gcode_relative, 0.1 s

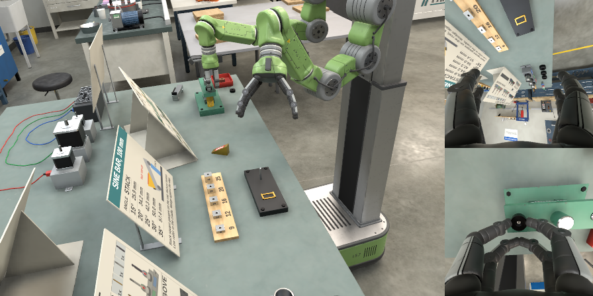R 544 -188 121, 0 0 -100, -14 -99 0, 20, tips 18 -17 146, 18 18 146, -18 5 142, -18 -4 142. L 535 436 284, 30 57 -77, -88 47 0, 126, tips 18 74 147, 18 -74 147, -18 -74 147, -18 74 147. Base. Camera 851 1255 737, -18 -82 -54, -96 27 -8

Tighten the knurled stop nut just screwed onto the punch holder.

T1 G91 G1 X0.6 Y1.5 Z0.0 A0.0 B0.0 C-6.0 S4.9
